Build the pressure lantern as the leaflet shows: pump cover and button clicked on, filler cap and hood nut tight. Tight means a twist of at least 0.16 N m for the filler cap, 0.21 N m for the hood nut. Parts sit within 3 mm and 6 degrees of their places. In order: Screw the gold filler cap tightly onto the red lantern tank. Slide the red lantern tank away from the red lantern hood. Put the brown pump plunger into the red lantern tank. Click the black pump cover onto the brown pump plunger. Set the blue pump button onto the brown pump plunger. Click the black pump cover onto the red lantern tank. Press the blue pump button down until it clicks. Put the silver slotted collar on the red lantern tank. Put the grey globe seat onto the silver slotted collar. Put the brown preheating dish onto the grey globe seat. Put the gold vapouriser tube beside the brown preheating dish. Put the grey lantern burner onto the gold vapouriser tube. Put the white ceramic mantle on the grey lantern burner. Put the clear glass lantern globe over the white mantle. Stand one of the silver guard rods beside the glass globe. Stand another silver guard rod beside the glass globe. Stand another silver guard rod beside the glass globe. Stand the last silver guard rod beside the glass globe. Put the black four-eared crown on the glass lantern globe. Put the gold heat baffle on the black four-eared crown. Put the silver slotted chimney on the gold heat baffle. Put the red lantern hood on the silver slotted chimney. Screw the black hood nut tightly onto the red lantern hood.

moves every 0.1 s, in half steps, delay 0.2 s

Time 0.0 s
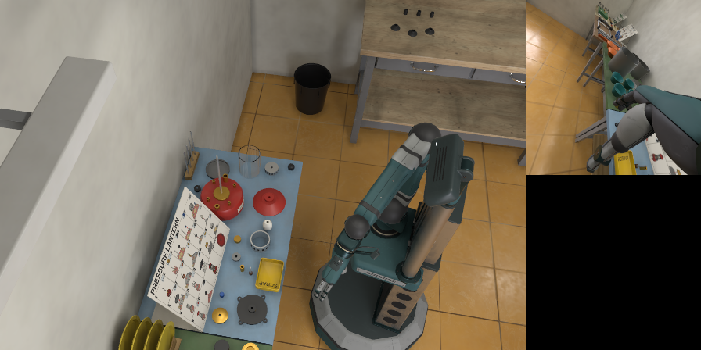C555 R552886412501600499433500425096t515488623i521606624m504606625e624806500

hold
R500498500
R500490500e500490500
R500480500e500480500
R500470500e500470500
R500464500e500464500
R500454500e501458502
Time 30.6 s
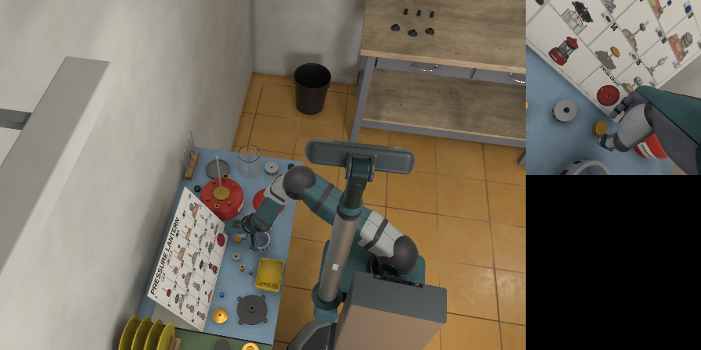C555 R471931482506598517405500532023t515520625i515573626m506544574e524797451

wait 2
R501506502
R501514502
R501520502
R503524501
R503520501
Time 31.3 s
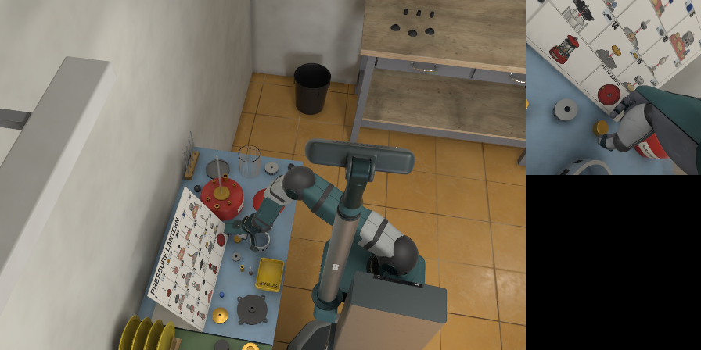C555 R471933482506598517405500532023t515520625i515573626m506544574e523798451

R500514500
R500506500
hold
hold
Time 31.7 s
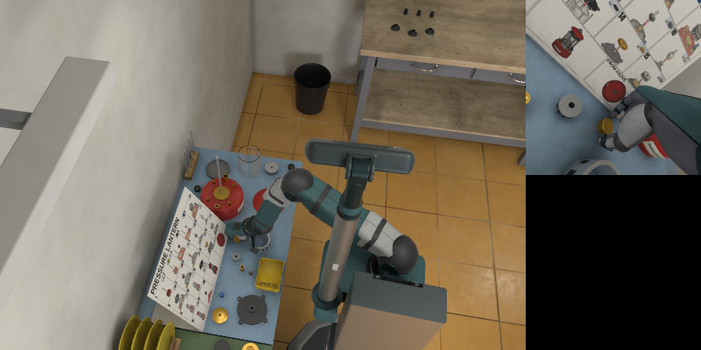C555 R471936482506598517405500532023t515520625i515573626m506544574e522801452

Rt500506500i500494500
R500500500
Rt500506500i500494500
Rt500505500i500494500
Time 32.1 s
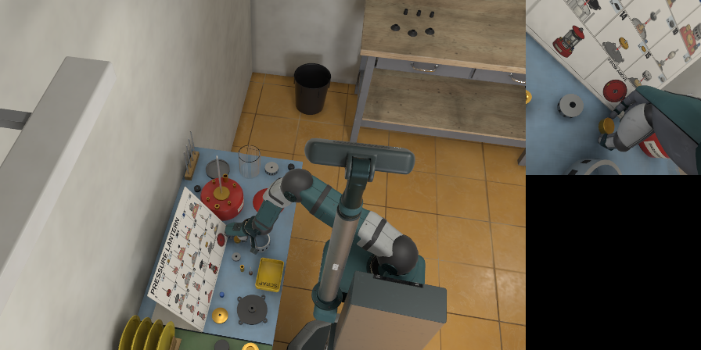C555 R471937482506598517405500532020t515523625i515571626m506544574e522801452

Rt500501500i500494500
Rt500504499i500495499
Rt501510497i501490497m500500497
Rt501517495i502486495
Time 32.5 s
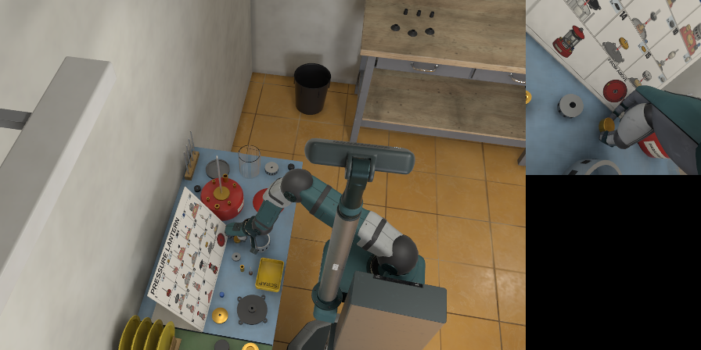C555 R471937482506598517405500532015t515526625i515566626m506544574e522801452

R500494500i502485495m500500497
R500484500t501517495i502484495m500500497
R498466505500502500500m500500497
R498448514m500500497
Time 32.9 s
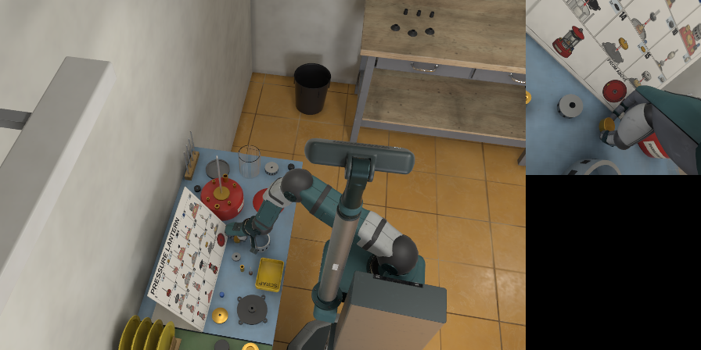C555 R471936482506598517405500532012t515528624i515566625m506544571e522801452

R493430526500504500500t501516496m500500497
R485418541500506500500
R476416554500506500500m500500497
R468424567500506500500
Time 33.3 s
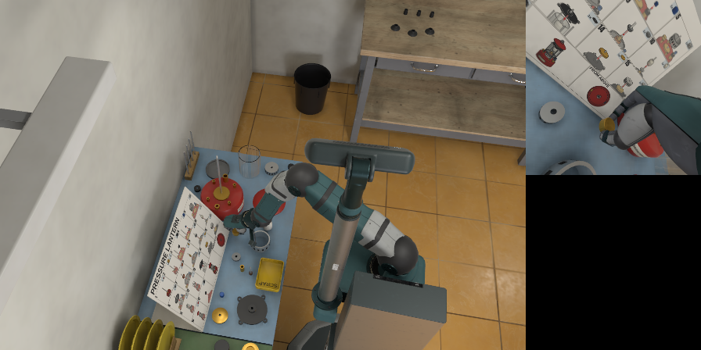C555 R470925486506598516406500534012t515528624i515565625m506544568e525793451

R458442574499506498500i503484495m500500497
R448462579500506500500
R442486573500504500500
R444510559m500501499
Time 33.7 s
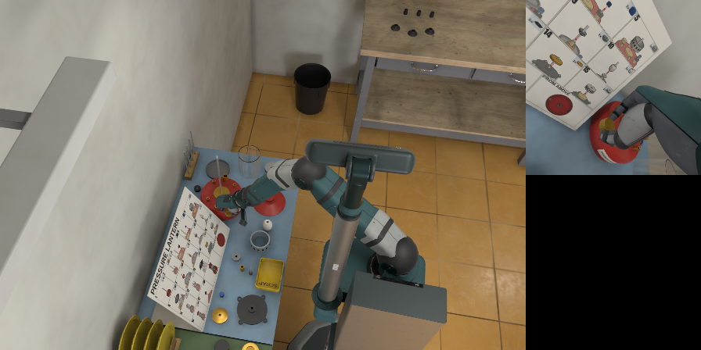C555 R463911499507598516408500538012t515528624i515565625m506544564e530787452

R454520538
R469522522
R483514511
hold
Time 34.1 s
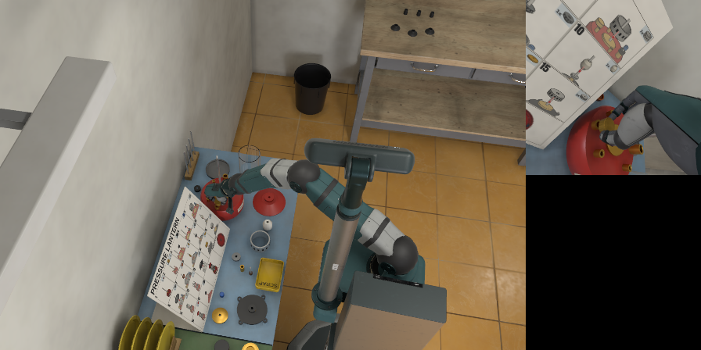C555 R452913510508598516408501540013t515528624i516565625m506545563e527797456

hold
hold
hold
hold
hold
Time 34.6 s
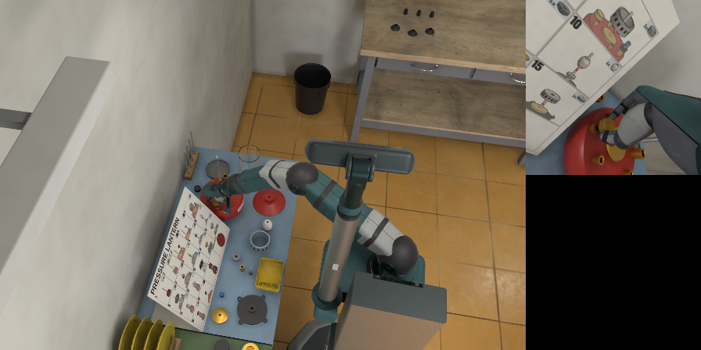C555 R451914511507598516408500540013t515528624i516565625m506545563e526800457

R502502495
R503504492
R504504489
R505504491
R502506495
R501510497
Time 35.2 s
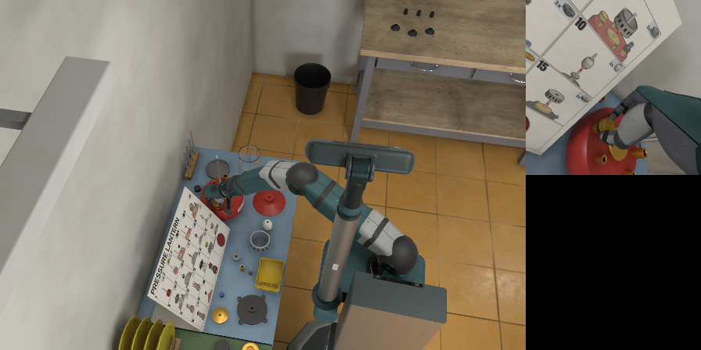C555 R451915510507598516408500539013t515528624i516565625m506545563e526800456

R499514498
R500514500
R500508500
hold
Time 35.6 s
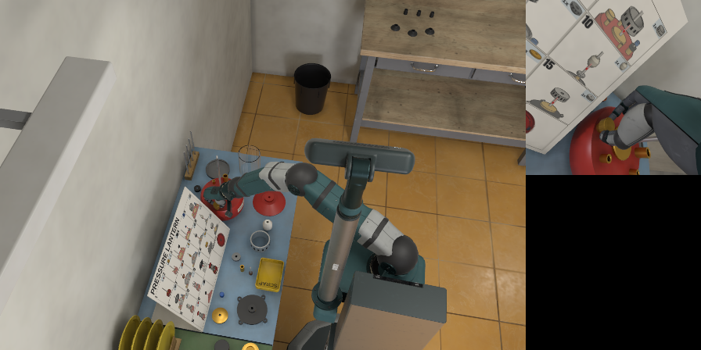C555 R452917509507599516408500539013t515528624i516565625m506545563e526801456

hold
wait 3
R500500500498502501500t502519495i502483495
R501500502496506502500t502520494
R501500502491514504500i502482494
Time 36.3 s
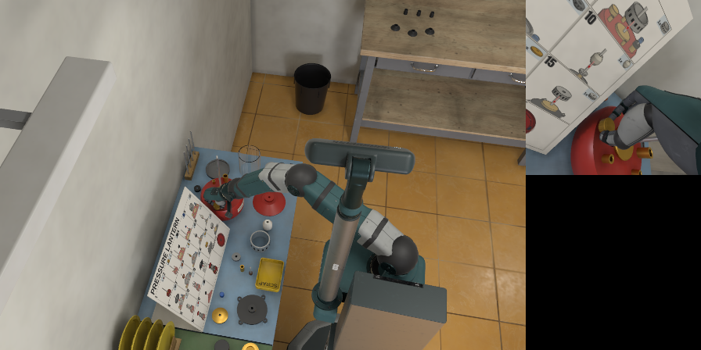C555 R452918509507599516408500539013t515527624i516565625m506545563e526802457

R502500504487520506500
R502500504485526510500
R502500504483528511500
R504500504481530512500
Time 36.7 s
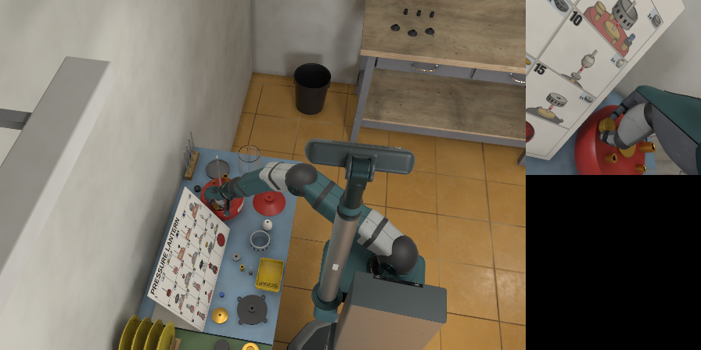C555 R452918509505600508413500549013t514527624i515565625m507545563e526802457

R504502504482530513500
R504502504483532515500
R504500504485530514500
R505502502486530516500
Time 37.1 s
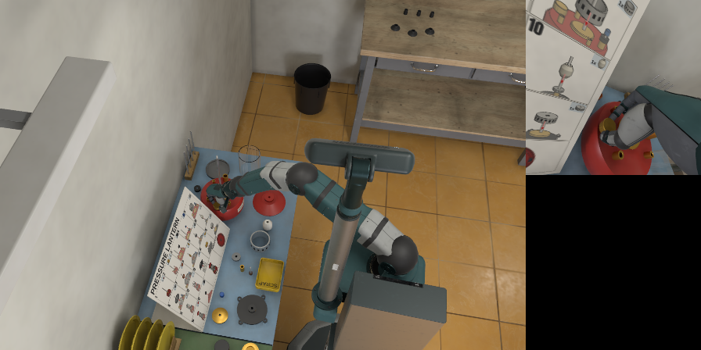C555 R452918509496600496425500566013t514527624i515565625m507545563e526802458

R505502502486530518500
R505502502485530519500
R505502502487528520500
R505502502488528521500
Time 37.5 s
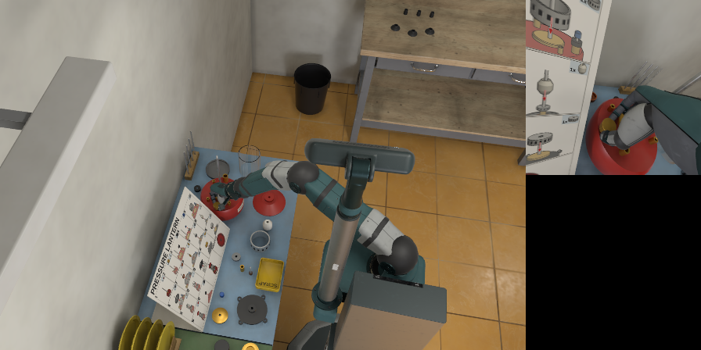C555 R452918509482598488441500581013t514528624i515565625m507545563e527801459

R507502501488528521500
R506502499488524521500
R504504500491520518500
R504502500494514514500
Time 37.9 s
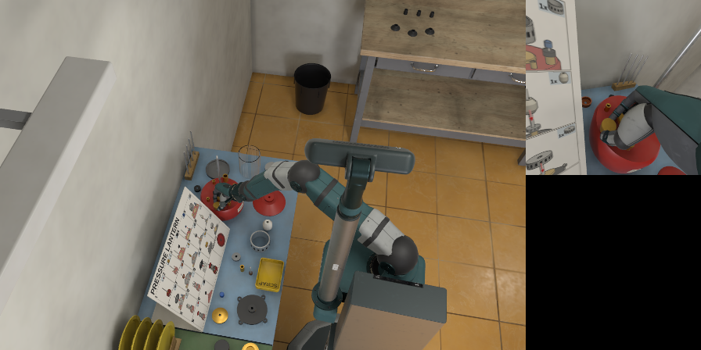C555 R452918509465593484458500591013t514528624i515565625m507545563e528801459

R503502501495510509500
hold
hold
hold
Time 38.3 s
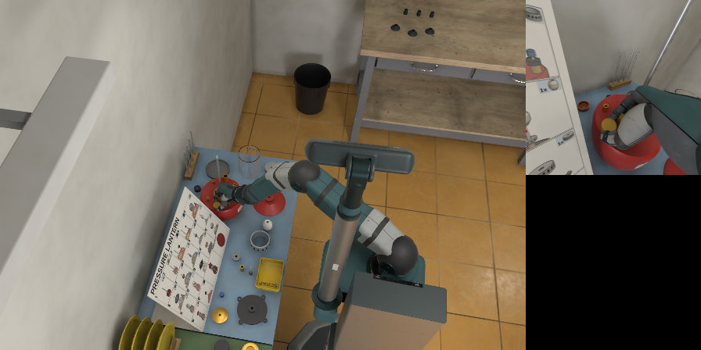C555 R452918509456588484467500594013t514527624i515565625m507545563e528801460

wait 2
R502500499t501510498i501491498
Rt499500500i500499500
R500498500t500498500i500502500
Rt500496500i500504500
R502500499502498499500t500490500i500510500m500500502
R504502498504494496500t501478499i501522499m500499506
R504502498508486489500t501480500i501520500m500500506
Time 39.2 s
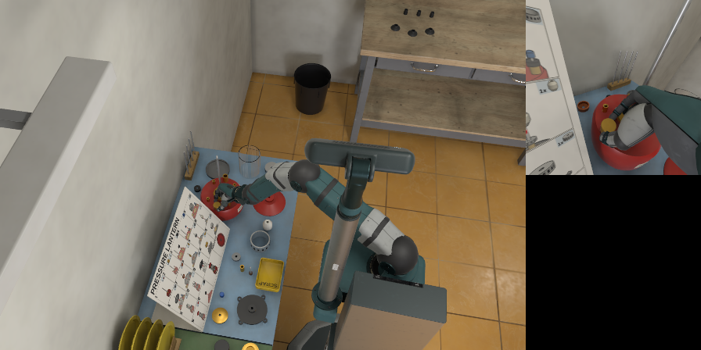C555 R452918509456588484467500594017t514525624i515568626m507545563e528801460

R503500496511480486500i500513500m500500506
R504500496513476480500t500495500m500500505
R506500495514472480500m500499505
R504500496516470479500
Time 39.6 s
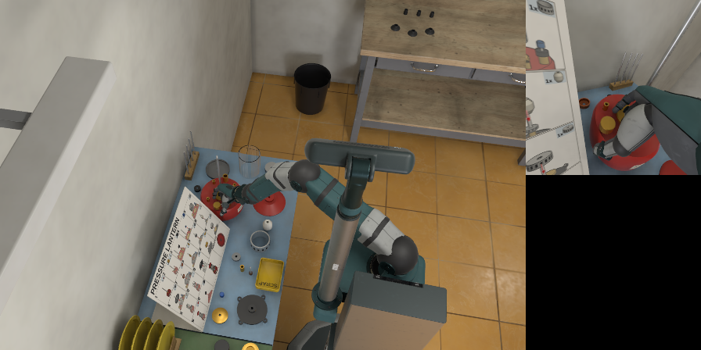C555 R453918509463592485459498591048t515504625i515589626m506545569e528801459

R504498496516470479500
R504498496514470478500
R504500496514470480500
R504500494513472480500
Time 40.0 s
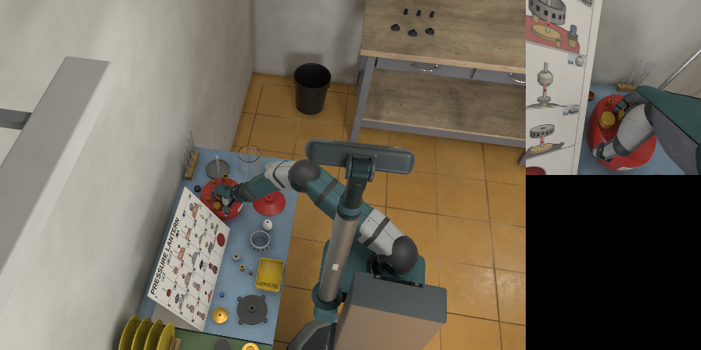C555 R455919508480597490441496581049t515503624i515590626m506543574e528800459

R504500494512474483500
R506500495511478486500
R510500497508484489500
R514500497
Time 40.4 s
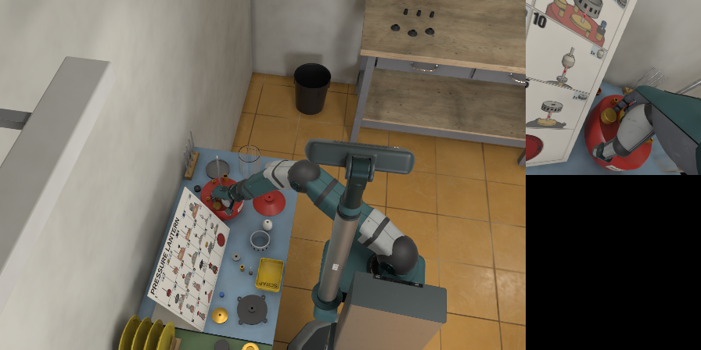C555 R457919507495600497426499567049t515503624i515590626m506543574e528799458

R519500497
R519500493
R520500490
R519500488
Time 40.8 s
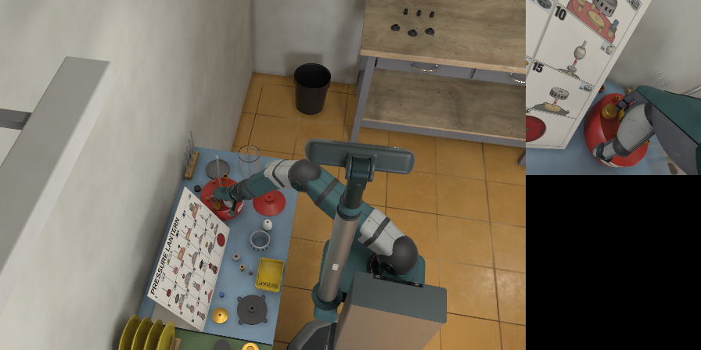C555 R459919507500600500421500561049t515503624i515591626m506543574e528798458

R520500486i501495500
R518500482i502494500
R514500480i502493501
R506500475500498500500i503494501
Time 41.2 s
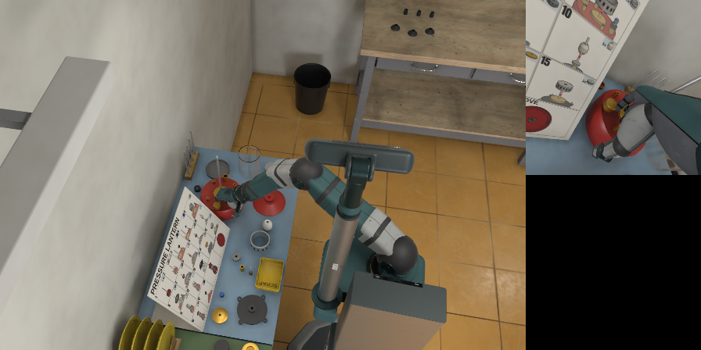C555 R463919506500600500421500562051t515503624i513595625m506543574e529795458

R498500474500496500500i503495501
R492502475
R488502477499494498500
R485500483i501502500
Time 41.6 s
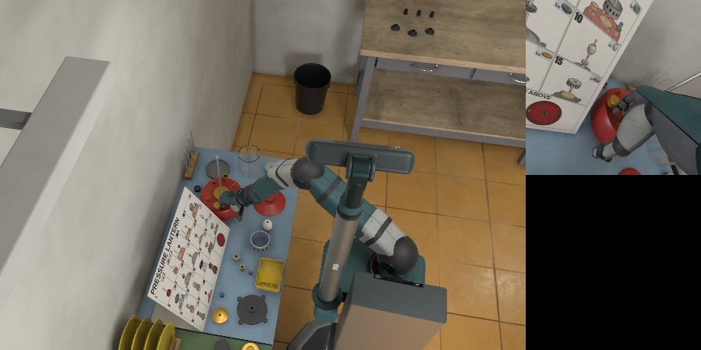C555 R465919502499600500421499561047t515503624i515587625m506543574e529793457

R482500491500496500500i500504500
R480500496i499504500
R479500499500498500500i499505500
R479498506
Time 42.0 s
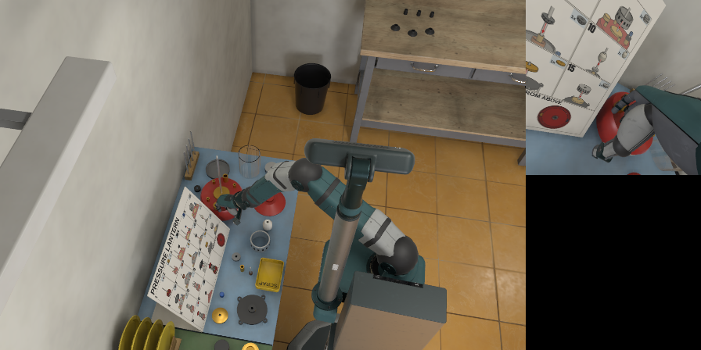C555 R462919498500600500419500559047t515503624i517586626m506543574e528793455

R481498512i498506499
R485498519
R491498522501502502500i498507499
R497500526501504502500
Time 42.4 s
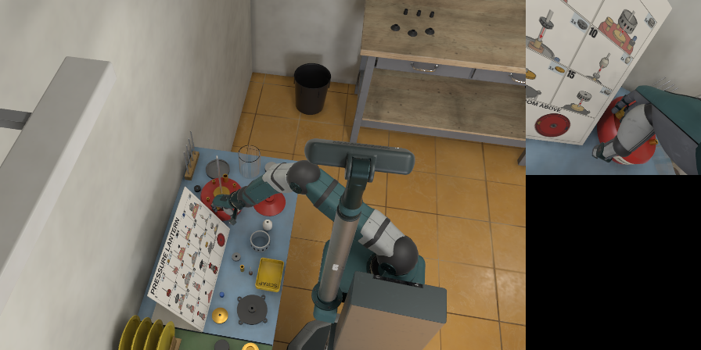C555 R459919499500600500418501558047t515503624i516587626m506543574e527795455

R503498528i497506499
R511498526500504500500
R517498521500506500500i497499499
R520500514i498496500
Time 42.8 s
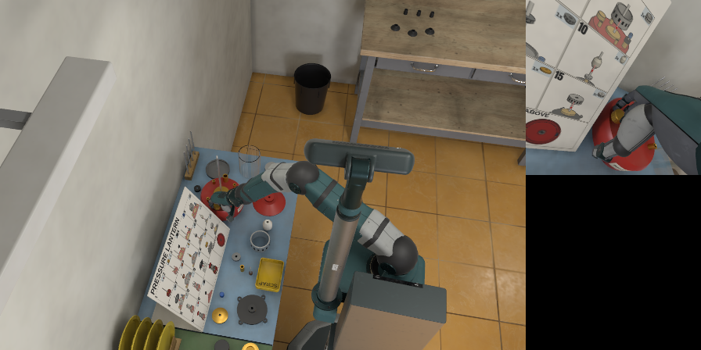C555 R457919502500600500419500559051t515503624i516595625m506543574e527797456

R522500509500504500500i499495500
R523500502i500493501
R522498496500502500500i501493501
R519500488i502492501
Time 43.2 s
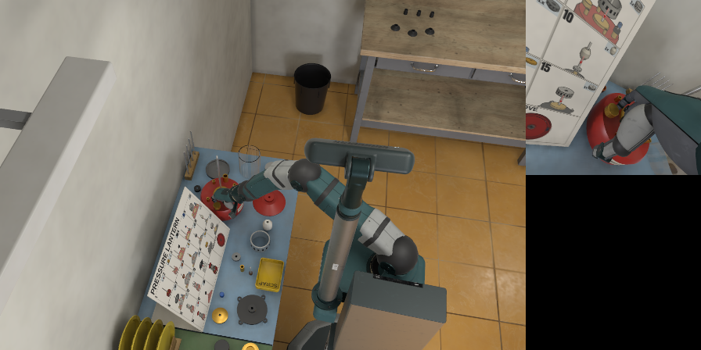C555 R460919506500600500421500561052t515503624i513596624m506543574e528797458

R516500483i502492501
R512500479500498500500i503491502
R507500474
R499500476500496500500i503496501
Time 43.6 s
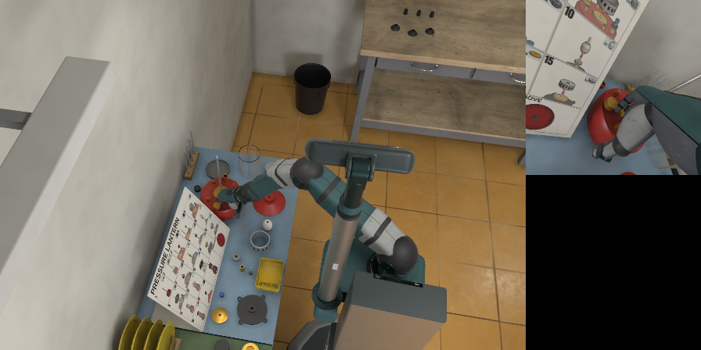C555 R464919505500600500422500562050t515503624i512593624m506543574e529795458

R491500478500496500500i502500500
R488500481500496500500i501503500
R487500487500496500500i500505500
R483500493500496500500i500505500
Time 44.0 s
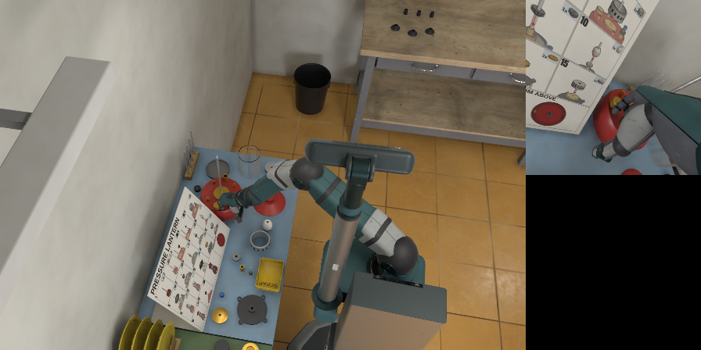C555 R464919500500600500420500561046t515503624i515585626m506543574e529793456

R480500496i500505499
R479500502500498500500i500506499
R477500507
R480498514i499509499
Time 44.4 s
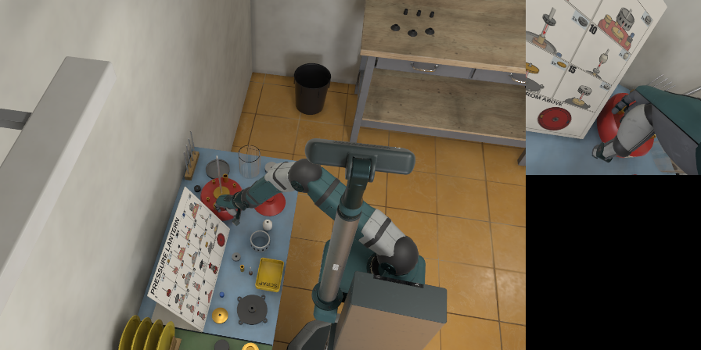C555 R462919498500600500419500559046t515503624i516585626m506543574e528794455

R485498519i498509499
Ri498509499
hold
Ri498504499
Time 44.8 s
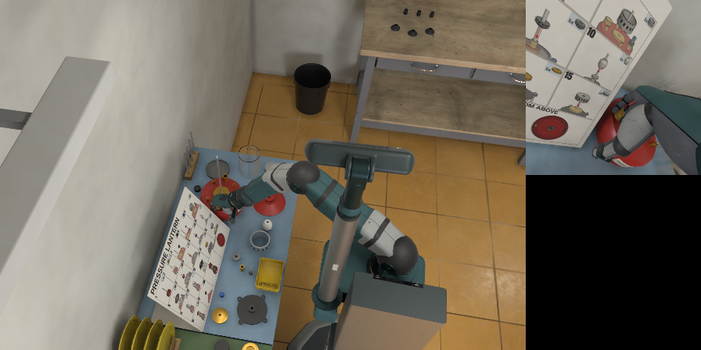C555 R458919500500600500418500558048t515503624i517589626m506543574e527796455

Ri498502499
R501500506i497500499
R500498513500502500500i498499500
R501498520500504500500i498498500
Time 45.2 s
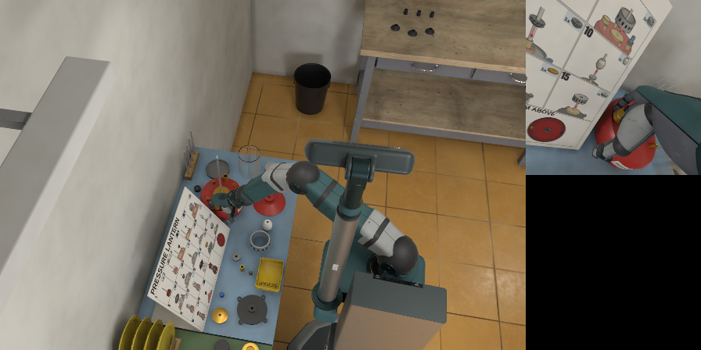C555 R457919500500600500419500558051t515503624i516595625m506543574e527796455

R507498523i498498500
R512500523500504500500i498497500
R519498520500506500500i498495500
R523498515i498494501
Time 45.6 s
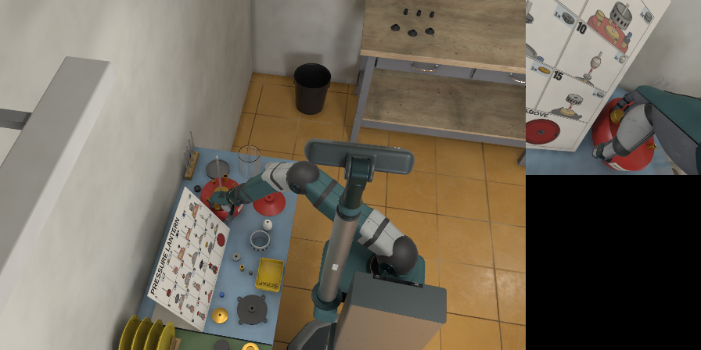C555 R457919503500600500419500559051t515503624i515595625m506543574e527797456

R525500510500504500500i499492501
R526500503500504500500i500490502
R524500495i501490501
R521500488i502490501
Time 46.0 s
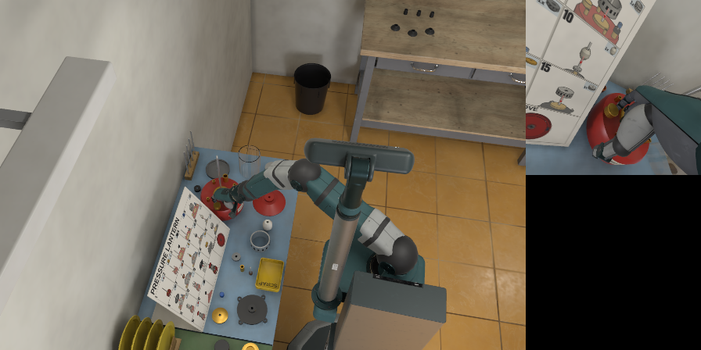C555 R460919506500600500421500561052t515503624i513596624m506543574e528797458

R517500480i502491501
R511500477500498500500i503493501
R504500476500496500500i503496501
R498500479i502500501
